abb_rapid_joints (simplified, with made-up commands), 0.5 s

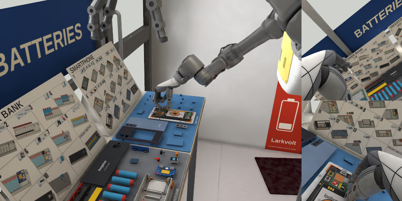R joints 34 39 -63 119 11 -77 84, 567 -86 881, 4 17 -98, 100 -2 3, 0, tips 18 43 122, 20 57 123, 7 47 80, -11 44 71. L joints 16 94 27 117 94 -94 33, 483 506 1346, 0 0 -100, -100 0 0, 104, tips 9 10 133, 25 -112 135, 6 -113 135, -11 -113 131. Torso joints 792. Base. Camera 299 1016 1464, 25 -87 -43, -96 -27 -1
T_ROB_R: MoveAbsJ [34.0,39.4,-63.5,119.4,10.6,-77.2,83.7], v10, fine, tool0;
T_ROB_R: g_MoveTo 0.0;
T_ROB_R: Set_thumb [18.5,43.3,122.2];
T_ROB_R: Set_index [19.7,57.0,123.4];
T_ROB_R: Set_middle [7.1,47.1,79.6];
T_ROB_R: Set_ring [-10.7,43.8,70.9];
T_ROB_L: MoveAbsJ [16.3,94.2,26.7,116.7,93.8,-94.0,32.7], v10, fine, tool0;
T_ROB_L: g_MoveTo 103.7;
T_ROB_L: Set_thumb [8.8,9.9,133.1];
T_ROB_L: Set_index [24.9,-112.5,134.8];
T_ROB_L: Set_middle [6.5,-112.6,135.3];
T_ROB_L: Set_ring [-11.4,-113.3,131.3];
Set_torso [791.6];
Set_base [0.0,0.0,0.0];

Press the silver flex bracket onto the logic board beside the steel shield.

T_ROB_R: MoveAbsJ [33.9,39.4,-64.3,118.5,10.1,-76.1,84.1], v20, fine, tool0;
T_ROB_R: Set_thumb [19.3,47.0,120.9];
T_ROB_R: Set_index [20.4,53.3,122.4];
T_ROB_R: Set_middle [7.1,47.1,74.1];
T_ROB_R: Set_ring [-10.7,44.8,65.5];
T_ROB_L: MoveAbsJ [16.5,94.5,26.2,116.5,93.9,-93.7,32.7], v10, fine, tool0;
Set_base [0.0,0.1,0.0];
